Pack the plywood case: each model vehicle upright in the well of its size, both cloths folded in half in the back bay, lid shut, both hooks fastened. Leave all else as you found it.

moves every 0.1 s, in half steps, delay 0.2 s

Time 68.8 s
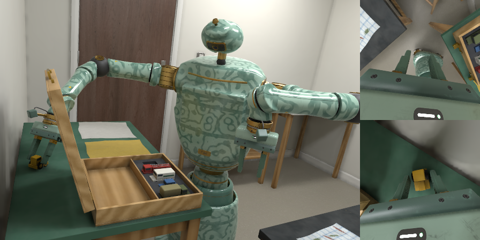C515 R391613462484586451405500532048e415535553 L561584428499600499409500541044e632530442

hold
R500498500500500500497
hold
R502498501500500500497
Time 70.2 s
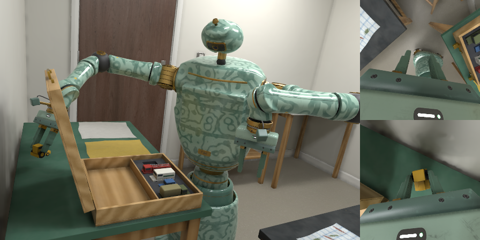C515 R393601465477586454410500544039e415530557 L561584428499600499409500541044e632530442

R589474544500514500500e499488534
R595480543500514500500e501486520
R599482539501516498500e506482502
R600486532501516498500
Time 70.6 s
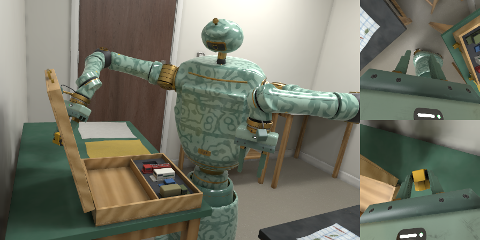C515 R409593474471585456417500556039e415527566 L561584428499600499409500541044e632530442

R603490522503518500500
R607494511501520498500
R608498504501522498500
R606502500501522498500
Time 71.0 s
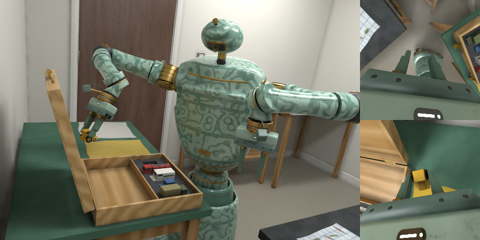C515 R430589479466585461425500567039e416522563 L561584428499600499409500541044e632530442

R607504496500522500500
R606504494500520500500
R607504493501520498500
R606504494501520498500
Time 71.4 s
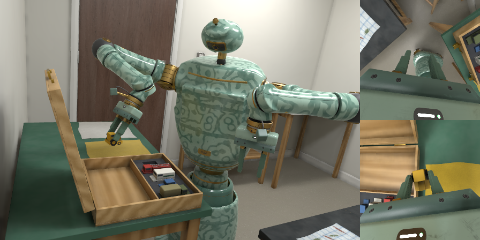C515 R452590478459585467437500578039e421516542 L561584428499600499409500541044e632530442

R605508496501522498500
R596514497500522497500
R572528497498516499500
R548540497500508500500
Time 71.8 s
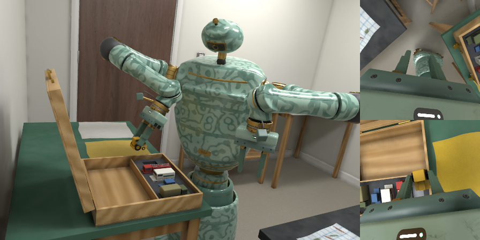C515 R474591477455586474450500587039e436514518 L561584428499600499409500541044e632529442

R525546498
R511544499
R503526500498500499500
hold
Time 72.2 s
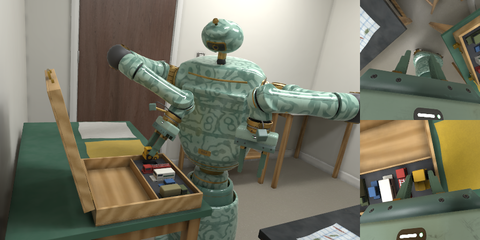C515 R483600476453585477456500590039e446519506 L561584428499600499409500541044e632530442

hold
hold
R503502503506500490500
R506508505512500481500
R502514504514500478500
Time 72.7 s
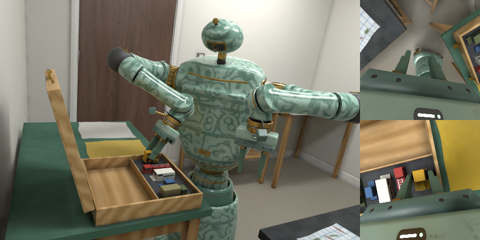C515 R483602476454586477456500590039e447521505 L561584428499600499409500541044e632530442

R497516500513498479500
R494514498506500487500
R493508496500500497500
R496504499494500510500
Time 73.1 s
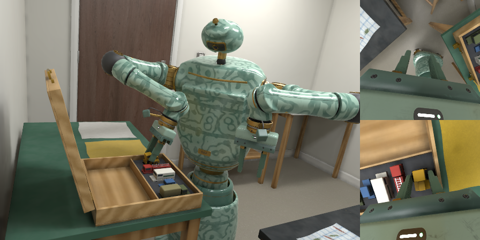C515 R484605477467593485455498590039e440526509 L561584428499600499409500541044e632530442

R499504502489500522500
R502506501487500524500
R503506503490500518496
R502504501495500509508
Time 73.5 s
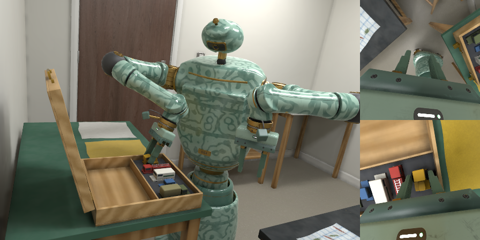C515 R483606476462591482455499590039e442526508 L561584428499600499409500541044e632530442

hold
hold
hold
hold
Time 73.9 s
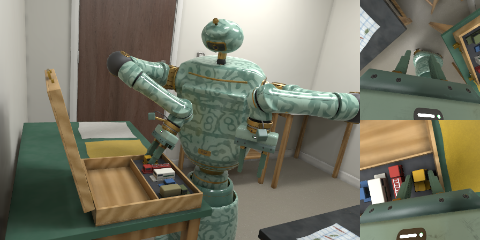C515 R483607476454586478455500590039e447525504 L561584428499600499409500541044e632530442

R502500501500500500510
R502500501500500500509
hold
hold
R500484503500502500500
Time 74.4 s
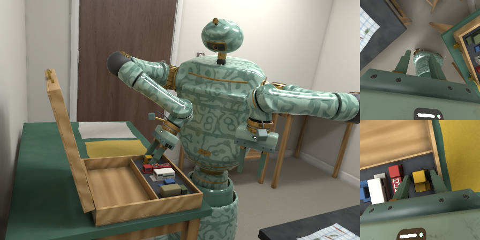C515 R484607476454586478455499590048e447525504 L561584428499600499409500541044e632530442

R500456503501504498500
R496436505504512490500 L492500506500494500500
R489430509508524478500 L477502517502484501500
R466444515508534470500e426502566 L457504528503472503500
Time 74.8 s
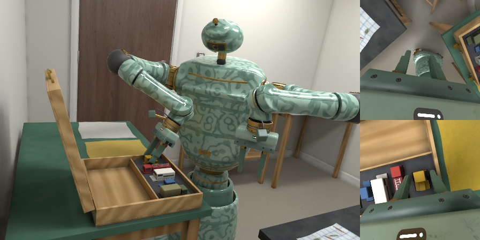C515 R484603477454586479457499590048e447522505 L561584428499600499409500541044e632530442

R435472517503538466500e409522588 L437506538504460501500
R415494521502538464500e408534605 L426506544504452501500
R408500523500538463500 L421508548506448502500
R408500523499538465500 L422508549505446504500
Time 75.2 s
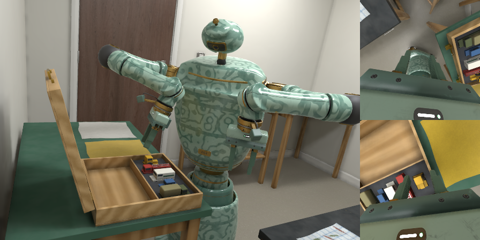C515 R477592479469595491477502597048e433521518 L553585433498600501403498522044e625531439

R408500520499538465500 L421508548505446504500
R412500519501536466500 L421508548505448504500
R415498518501534469500 L421510548505448504500
R430498516500530473500 L424508547505448504500
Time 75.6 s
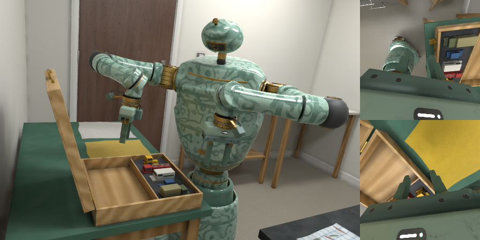C515 R457592484494600496507504600048e418529543 L536587443496600504401497484044e610535435

R448498510499522480500 L424508547505446504500
R469498508499514489500 L422508549506446502500
R486498504 L421508548505446504500
L422508546505448504500e425532516
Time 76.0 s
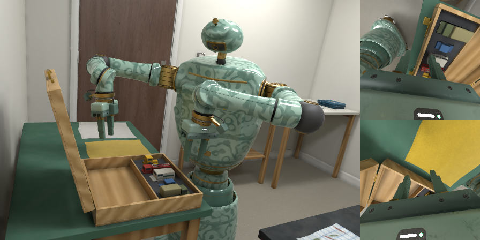C515 R442592487513599495529501596048e414534559 L519589454493600505415496447044e594540435

L424508545505448504500e425534522
R503498500500500500500 L425508543505450504500
L430506540505454504500
L446506535505462504500
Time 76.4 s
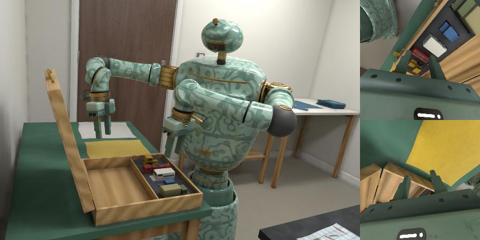C515 R440592487515599495531500595048e414534560 L502591464489599506442498419044e577546439

R500500500 L465504522502474504500
L479502511500486503500
L492500506500494500500
L499498502
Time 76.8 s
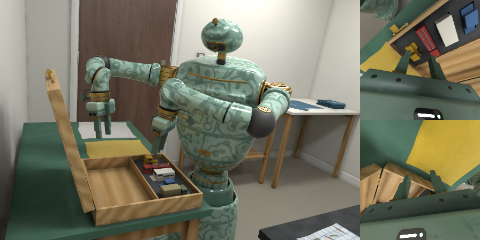C515 R440592487515599495531500595048e414534560 L490592471486599505466500406044e566550444

hold
hold
hold
hold
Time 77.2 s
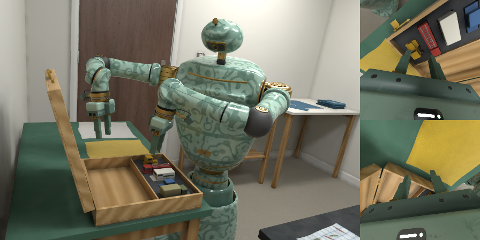C515 R440592487515599495531500595048e414534560 L489592471486599505469500405044e564550444

L501500498
hold
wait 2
B500500497
B498499490
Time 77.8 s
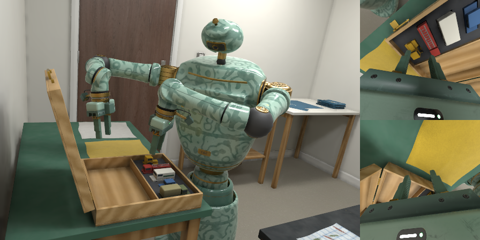C515 R440592487515599495531500595048e414534560 L489592471486599505469500405044e564550444

B496498478
B493498467
B490497455
B488496445
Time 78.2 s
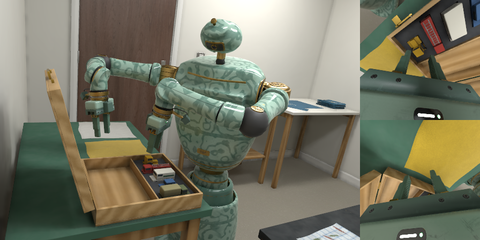C515 R437592493515599494535500594048e414534565 L486592475486599506465500406044e561550445

B487496438
B486496431
B484495426
B483495421
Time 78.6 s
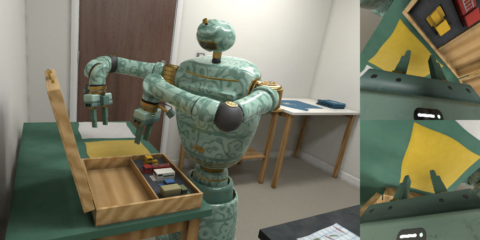C515 R428592520514599492550500586048e417534592 L473593494487599508450500414044e543550451

B483495419
B483495419
B484494423
B484495426
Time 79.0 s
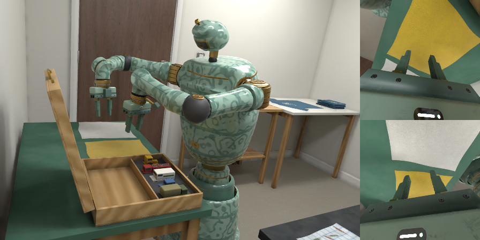C515 R423592559511599489569500572048e429534631 L460592523489599511431500428044e519550464

B485495430
B487496438
B489496446
B491497456
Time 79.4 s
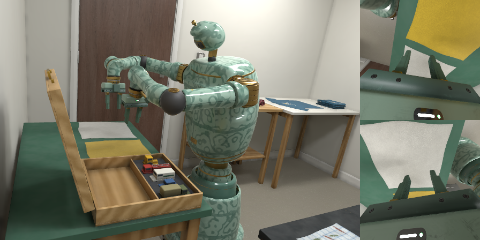C515 R426592595509599487583500556048e448534665 L455592552492599513417500444044e500550482

B493498467
B495499478
B498499490
hold
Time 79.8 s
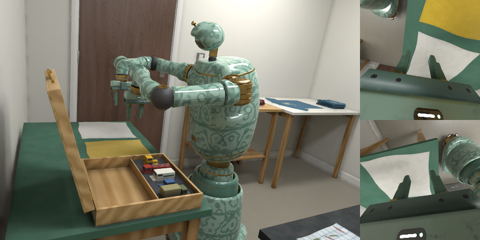C515 R432592614507599486589500545048e463534683 L455592568493599513411500455044e490550495

hold
hold
hold
hold
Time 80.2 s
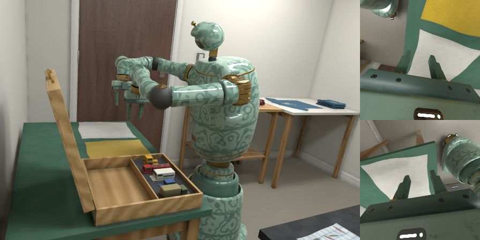C515 R432592615507599486590500545048e466534685 L455593569493599514411500455044e489550497

hold
R488512492500502500500 L485512490500502500500
R472526483500504500500 L467524479
R455540476500504500500 L451538468500504500500
R446546471500506500500 L441544461500506500500
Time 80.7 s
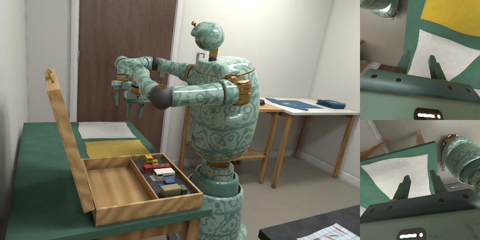C515 R431593615507599486590500544048e465534684 L454593568493599514410500456044e489550497

R443552468500506500500 L435550459500506500500
R443552468500506500500 L435550459502506501500
R450548472499506502500 L442548463500506503500
R460542478500506503500 L451542471499506502500
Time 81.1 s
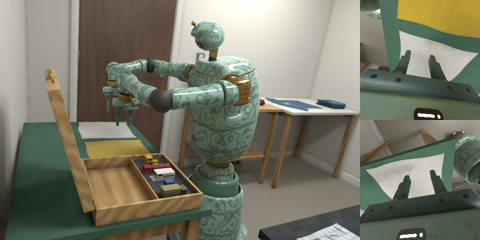C515 R420603609507599486591499541048e458538675 L442602561494599514409501459044e490553497

R475534486 L466536481
R487530494 L481532488
R494526498 L494530495
R498526499 L498528499
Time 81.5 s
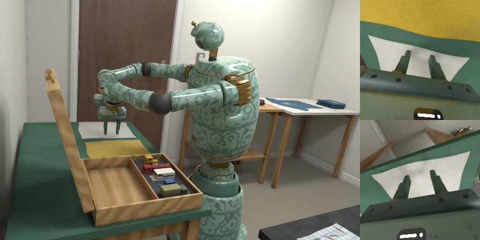C515 R412612605506599486593500537048e454543667 L431612554495599514407501463044e489556500

R500516500 L500522500
L500522500500500500500
hold
hold
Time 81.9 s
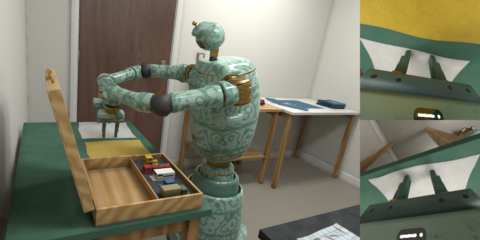C515 R411617604505599486593500537048e453545665 L430615554494599514407500463044e489557501

R497504500498500499495 L500514500500500500495
L500508500
R497506500500500500495 L500506500
L500506500500500500495
R497506500500500503495
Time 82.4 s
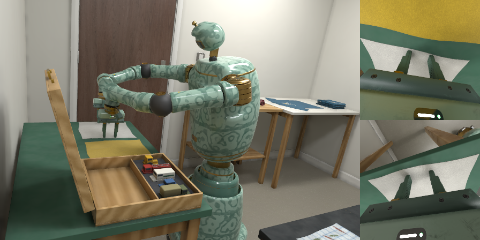C515 R411617604506599485593500537043e453546665 L430615554494599514407500463040e489557501

L500506500500500500495
R497506500500500500495
L498506499500500500495
R498506499499500502495
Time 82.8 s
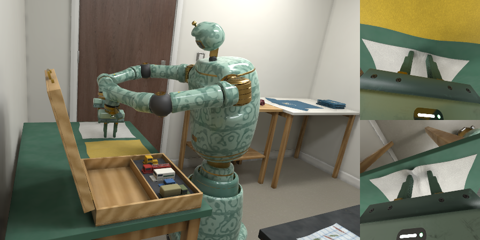C515 R411617604506599486593500537035e453545665 L430615554494599514407500463031e489557501

L500506500500500500495
R500506500500500500495
L500506500500500500495
R500506500500500500495
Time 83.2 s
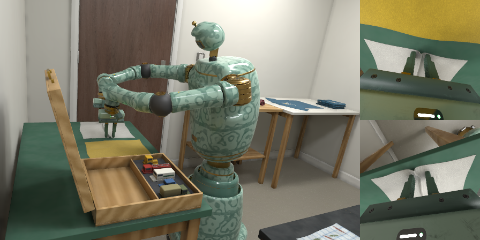C515 R411617604506599485593500537026e453546665 L430615554494599515407500463022e489557501

L498506499500500500495
R500506500500498500495
L501506498500500500496
R500506500500500500496
